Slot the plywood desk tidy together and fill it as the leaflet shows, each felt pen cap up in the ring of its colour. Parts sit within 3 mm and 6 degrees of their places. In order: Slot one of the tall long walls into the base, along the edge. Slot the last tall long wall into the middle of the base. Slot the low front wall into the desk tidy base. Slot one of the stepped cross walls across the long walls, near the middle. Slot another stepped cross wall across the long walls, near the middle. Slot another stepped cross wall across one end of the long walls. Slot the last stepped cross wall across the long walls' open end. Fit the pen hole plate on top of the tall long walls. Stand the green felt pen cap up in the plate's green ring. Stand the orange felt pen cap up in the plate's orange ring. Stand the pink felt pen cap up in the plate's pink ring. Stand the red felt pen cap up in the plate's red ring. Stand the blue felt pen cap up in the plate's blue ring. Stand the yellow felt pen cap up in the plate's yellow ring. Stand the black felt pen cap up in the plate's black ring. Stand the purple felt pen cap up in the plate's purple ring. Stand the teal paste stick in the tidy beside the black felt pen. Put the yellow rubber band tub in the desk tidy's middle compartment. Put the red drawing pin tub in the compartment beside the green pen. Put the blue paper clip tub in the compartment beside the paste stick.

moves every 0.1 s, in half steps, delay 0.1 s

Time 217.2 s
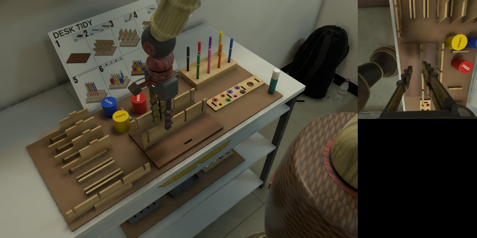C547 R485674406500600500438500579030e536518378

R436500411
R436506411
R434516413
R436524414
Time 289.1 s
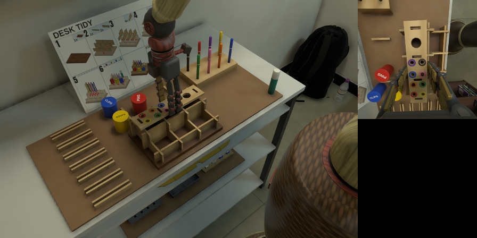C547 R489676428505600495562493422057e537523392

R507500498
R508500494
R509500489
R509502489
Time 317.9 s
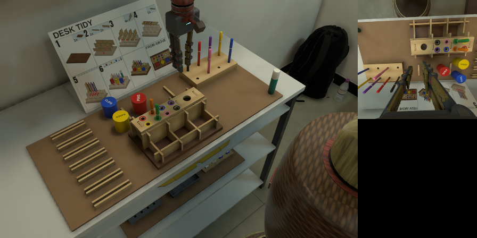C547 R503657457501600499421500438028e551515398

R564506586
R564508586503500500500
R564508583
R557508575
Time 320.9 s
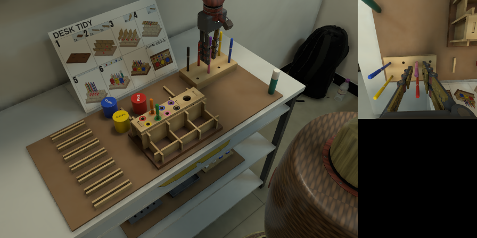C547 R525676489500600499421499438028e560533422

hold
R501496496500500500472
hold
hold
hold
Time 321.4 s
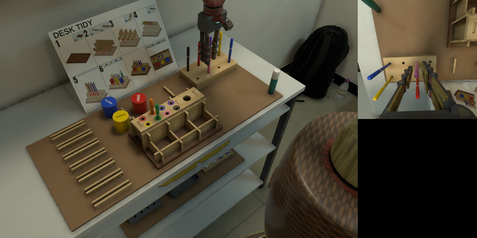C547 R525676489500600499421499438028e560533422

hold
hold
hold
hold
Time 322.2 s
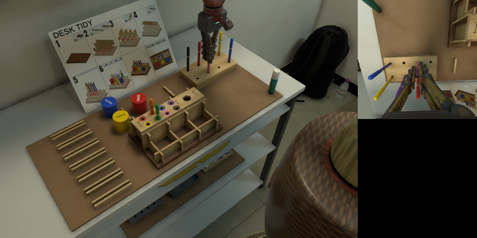C547 R526676489500600500421500438007e559533422

R498480496
R498460496
R497432495
R494414488
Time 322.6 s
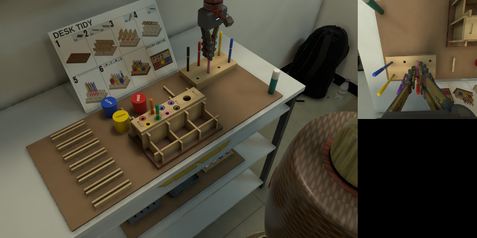C547 R525671489501600500421500438007e560531421

R484416469
R475434446
R464450424
R456456412
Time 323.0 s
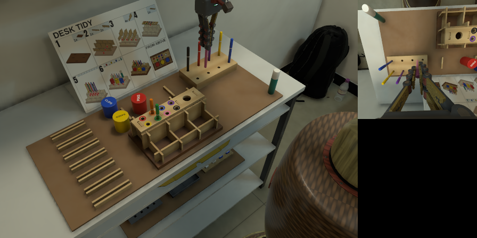C547 R521655481500600500421500438007e561520412

R452458407
R452458404
R453464402
R452472401
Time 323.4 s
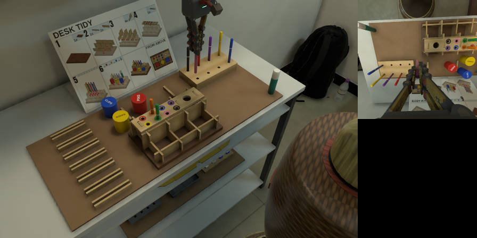C547 R511647462500600500421500438007e559511399

R450482400
R448490399
R448496399
R449496401
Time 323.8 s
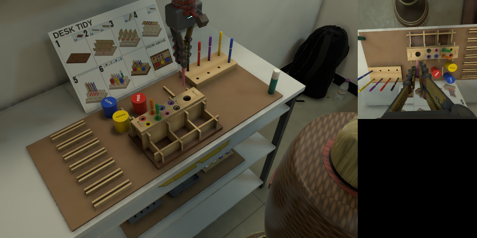C547 R500644440500600500421500438007e556505387

R457496411
R464496424
R475498446497498500500
R485498467
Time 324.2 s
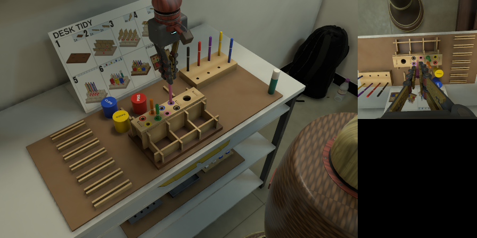C547 R491644423500600500421501438007e553503378

R496498486
hold
hold
hold
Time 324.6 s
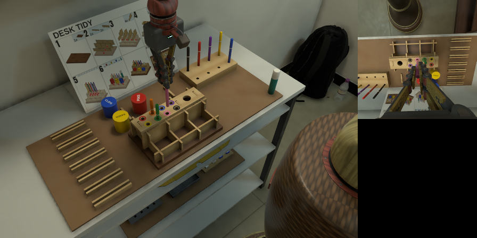C547 R489644420501600499422500438007e552503376

hold
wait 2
R502498501
R503498503
Re491496508
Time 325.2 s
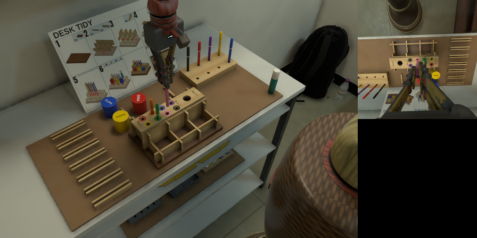C547 R489644420501600499422500438007e552503376

hold
hold
hold
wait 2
R499520504
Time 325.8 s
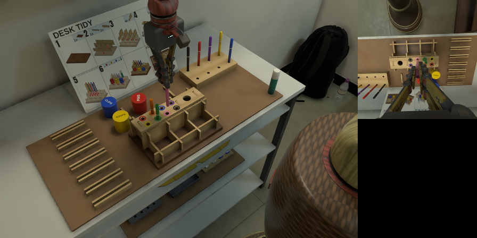C547 R490644420500600499422500438007e552503376

R496540507
R496542507498502499500
R497526503500502500500
R504514498
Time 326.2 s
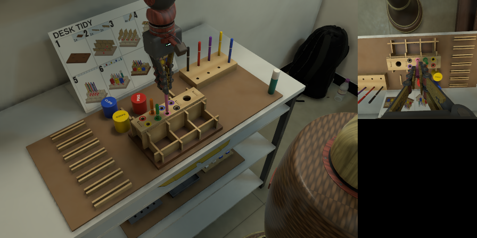C547 R488652422502600498421500438007e548507380

R505508497
R504506498
R503508500
R502506501
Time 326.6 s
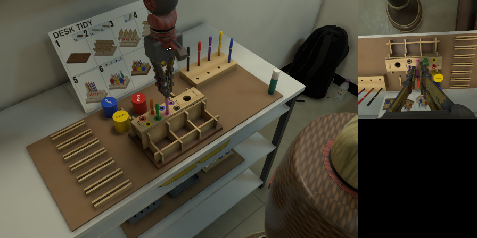C547 R489654421501600499421500438007e547508380

hold
hold
hold
hold
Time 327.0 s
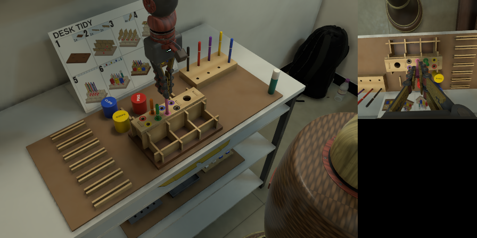C547 R489655421501600499421500438007e546509381

hold
R503516500
R503536500
R503554500
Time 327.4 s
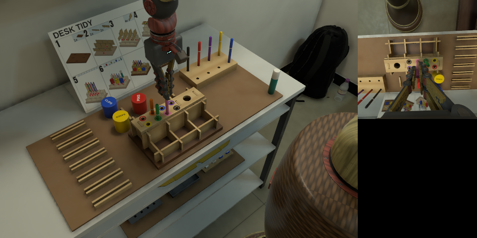C547 R489658421501600499421500438007e546509381

R502560501
R503554500
R504542498
R503524500
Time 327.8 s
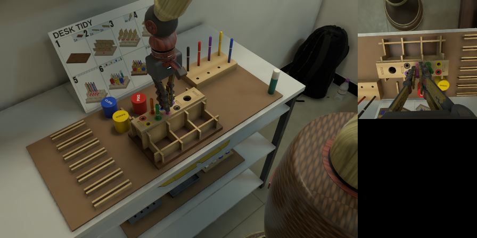C547 R489670421501600499421500438007e540517385

R503514500
hold
hold
R503500500500500500512
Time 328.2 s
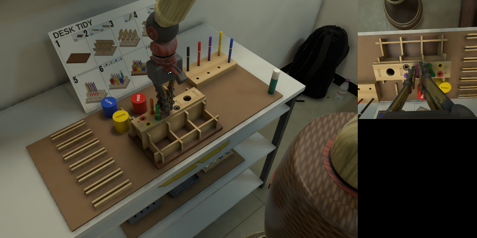C547 R489673421501600499421500438007e538519386

hold
hold
hold
hold
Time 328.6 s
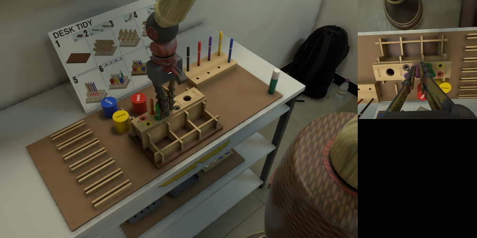C547 R489674421501600499421500438014e538519386

hold
hold
hold
hold
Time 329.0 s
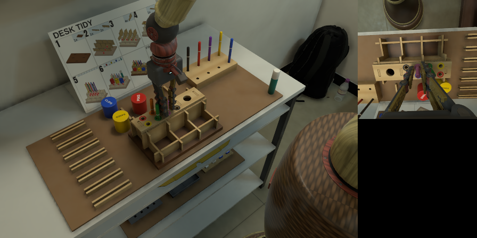C547 R489674421501600499421500438019e538519386

R501482498
R501464498
R503436500
R505416504500500500509
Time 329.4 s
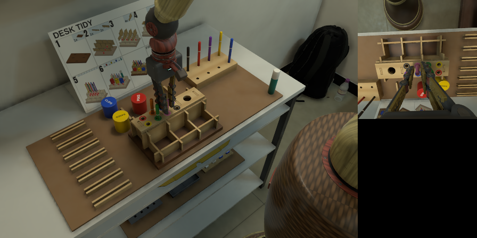C547 R489669421501600499421500438019e540517385

R507418513
R513438529
R520468558500500500500
R529488585
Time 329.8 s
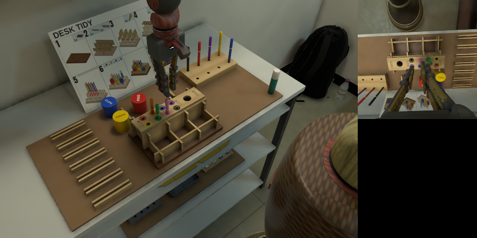C547 R490654425501600499421500438019e547509382

R537504597502500501500
R539508601
R540506603504500501500
R539506601
